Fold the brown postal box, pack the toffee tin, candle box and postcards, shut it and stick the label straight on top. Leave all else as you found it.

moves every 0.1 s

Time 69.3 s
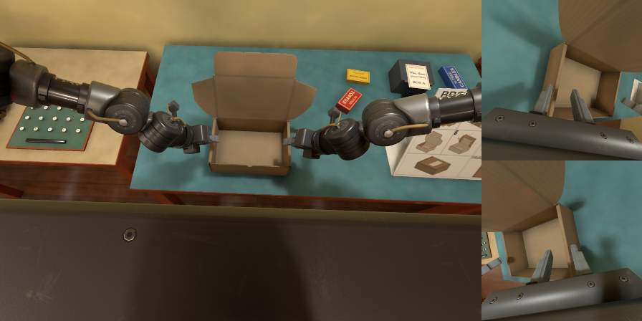C566 R540661335460583538589545496035e624570309 L478661338544583535589455494036e390572323

hold
hold
hold
R511498505499503499503 L495487504498497500504
R521496511497505497507 L489473508496494500508
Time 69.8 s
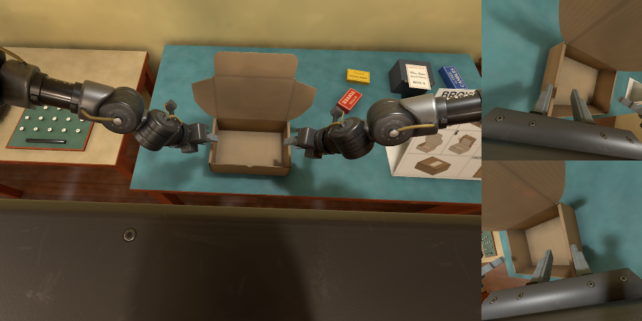C566 R541660335459583537588546495035e626569308 L477659338545583533588453496036e388570322

R530495517495508495500 L485460513494491500500
R534495519493509494505e502476504 L482456514493489501508e495453505
R539494522493511493500e502474504 L481452516493488501500e495448504
R540494522493511493505e502476503 L481452515493489501504e495449500
R540495521493511493500e502480502 L481452515492489501500
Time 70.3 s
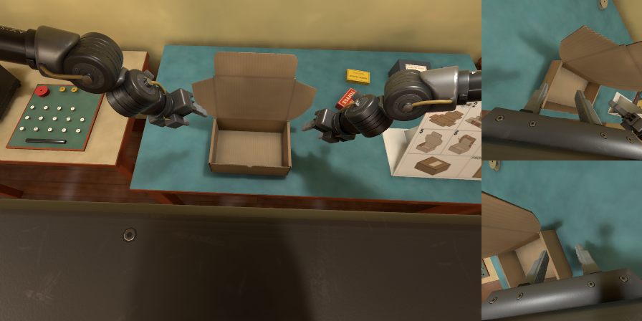C566 R559658345473590534590536476052e628558309 L468637345539586532587454517053e385548323

R539494521493510494504e500481502 L480452515492488501505
R539494522493510493500e497483504 L480452516492488501500
R538494522493511493505e500489502 L481453516492489501504
R538494522493511493500 L481453516493489501500
R540493522493511493504 L481451516493488501505
